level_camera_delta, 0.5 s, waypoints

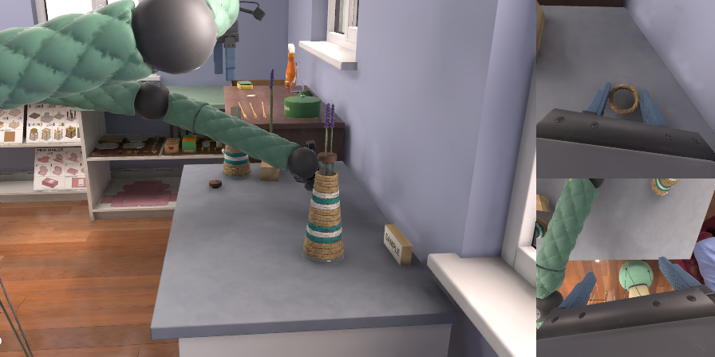R -104 161 1228, 0 100 0, 31 0 -95, 110. L 173 547 1508, 35 57 74, 90 0 -43, 50. Base. Camera 574, 0 33 94, 100 0 0

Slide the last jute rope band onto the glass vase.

R499500501500500500500 L378347553500500500491 B500500500
